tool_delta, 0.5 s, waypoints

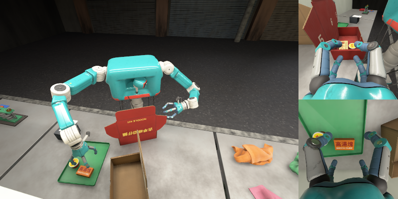R -369 722 384, 1 100 0, 55 -1 -83, 97, tips 0 -55 123, 55 0 123, 0 55 123, -55 0 123. L 108 668 697, -95 22 -21, -30 -68 67, 44, tips 0 28 123, 29 0 123, 0 -29 123, -29 0 123. Base. Camera 1619, -1 62 78, 100 1 0

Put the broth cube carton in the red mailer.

R467511521499499500501t500500500i500500500m500500500r500500500 L500500500500500500499t500500500i499500500m500501500r499500500 B500500500
